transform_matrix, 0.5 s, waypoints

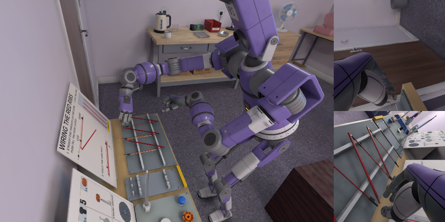R 629 -166 56, 31 1 -95, -3 100 0, 17, tips 15 31 124, 24 63 126, 6 63 125, -10 40 66. L 398 -247 36, 84 3 -55, -3 100 0, 0, tips 15 -39 125, 17 -52 126, 6 -44 70, -10 -40 63. Base. Camera 671 625 710, -26 -76 -60, -96 28 7
right matrix: -0.951 -0.025 0.309 0.629 -0.023 1.000 0.010 -0.166 -0.309 0.002 -0.951 0.056; gripper: 0.017; thumb: 0.015 0.031 0.124; index: 0.024 0.063 0.126; middle: 0.006 0.063 0.125; ring: -0.010 0.040 0.066
left matrix: -0.546 -0.029 0.837 0.398 -0.012 1.000 0.027 -0.247 -0.838 0.005 -0.546 0.036; gripper: 0.000; thumb: 0.015 -0.039 0.125; index: 0.017 -0.052 0.126; middle: 0.006 -0.044 0.070; ring: -0.010 -0.040 0.063
base: 0.000 0.000 0.000

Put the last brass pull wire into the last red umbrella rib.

right matrix: -0.951 -0.025 0.309 0.629 -0.023 1.000 0.009 -0.166 -0.309 0.002 -0.951 0.056; ring: -0.010 0.040 0.065
left matrix: -0.606 -0.006 0.795 0.410 0.001 1.000 0.008 -0.181 -0.795 0.006 -0.606 0.037; thumb: 0.015 -0.041 0.124; index: 0.017 -0.049 0.125; ring: -0.010 -0.040 0.064
